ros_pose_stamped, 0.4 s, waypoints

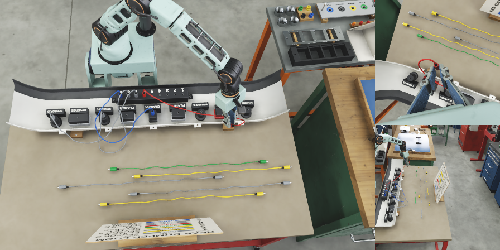R 415 450 184, 19 14 -97, 58 -82 0, 14. Base. Camera 964 183 1397, -41 7 -91, 8 100 5
pose: {position: {x: 0.4150, y: 0.4500, z: 0.1841}, orientation: {x: -0.947, y: -0.300, z: -0.110, w: 0.037}}
gripper: {position: 0.0135}
base: {forward: 0.0000, left: 0.0000, turn_left: 0.000}

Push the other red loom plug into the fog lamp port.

pose: {position: {x: 0.3737, y: 0.4633, z: 0.1857}, orientation: {x: -0.978, y: -0.063, z: -0.196, w: 0.014}}
gripper: {position: 0.0000}
